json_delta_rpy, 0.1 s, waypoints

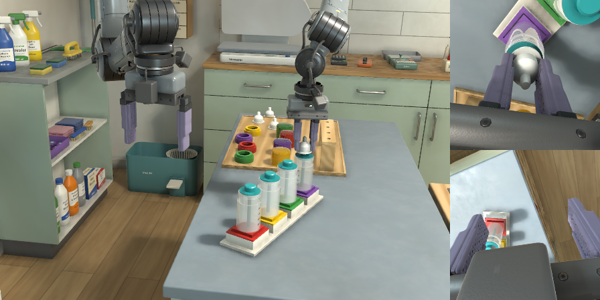R 370 -436 282, 0 0 -100, -94 -35 0, 94. L 407 35 153, 0 0 -100, -80 -59 0, 27. Base. Camera 1040 -1088 605, -58 74 -35, 78 62 2

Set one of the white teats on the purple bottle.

{"right": {"position": {"x": -0.2, "y": -0.5, "z": 0.0}, "rotation": {"roll": 0.0, "pitch": -0.3, "yaw": 0.6}}, "left": {"position": {"x": -1.0, "y": 0.8, "z": -7.4}, "rotation": {"roll": 0.1, "pitch": 0.1, "yaw": 0.0}, "grip": 0.26}, "base": {"forward": 0.3, "left": -0.3, "turn_left": 0.0}}
